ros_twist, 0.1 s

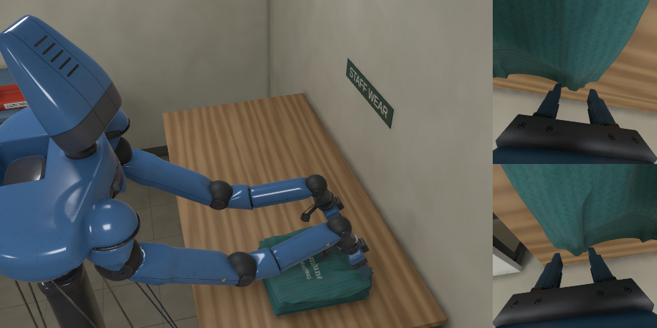R 795 -114 123, 44 0 -90, 0 100 0, 49. L 795 85 123, 44 -1 -90, 1 100 0, 50. Base. Camera 223 -1076 1389, 16 77 -61, 97 -23 -3

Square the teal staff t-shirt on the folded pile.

right_twist: {linear: {x: -0.077, y: -0.006, z: 0.105}, angular: {x: -0.03, y: 0.08, z: 0.00}}
right_gripper: {position: 0.049}
left_twist: {linear: {x: -0.077, y: 0.011, z: 0.106}, angular: {x: 0.02, y: 0.07, z: 0.00}}
left_gripper: {position: 0.050}
cmd_vel: {linear: {x: 0.000, y: 0.000}, angular: {z: 0.00}}
